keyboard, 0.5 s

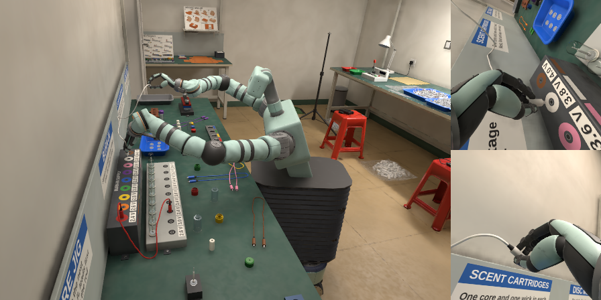R -339 395 1454, -89 41 -22, -46 -83 31, 7, tips 13 29 104, 20 48 105, 5 49 105. L -380 585 1136, -39 91 -12, 40 5 -91, 4, tips 13 -32 105, 21 -49 105, 5 -48 105. Base. Camera 747, 2 45 89, 100 -5 0

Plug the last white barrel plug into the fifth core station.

R> a4 s2 q1 j1 x7 L> f1 x4 thumb 0 2 0 index -1 -1 0 middle 0 -1 0
